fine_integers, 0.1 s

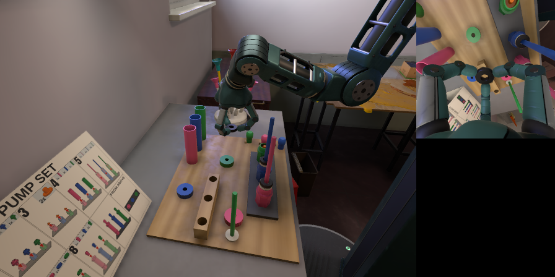R 417 176 194, 1 -1 -100, -81 59 -1, 31, tips 0 -26 136, 20 11 136, -20 11 136. Base. Camera 178 685 549, 44 -70 -56, -85 -52 -2
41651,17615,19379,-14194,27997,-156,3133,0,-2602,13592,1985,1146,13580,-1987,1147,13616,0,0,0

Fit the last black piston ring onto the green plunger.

39914,22455,20271,-14550,27792,-23,1641,0,-2354,13421,1570,895,13320,-1539,977,13427,-17,0,0
